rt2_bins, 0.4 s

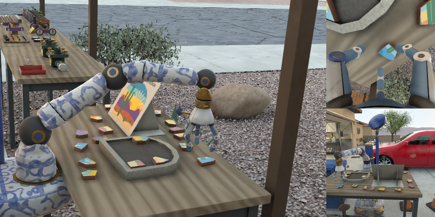R 625 -168 78, -2 -1 -100, 98 22 -2, 78, tips 0 -47 146, 41 24 147, -41 23 146. Base. Camera -163 -1552 709, 40 87 -30, 92 -40 6

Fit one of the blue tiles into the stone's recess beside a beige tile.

0 150 129 118 129 128 106 114 128 128 128 128 128 128 128 128 128 128 128 128
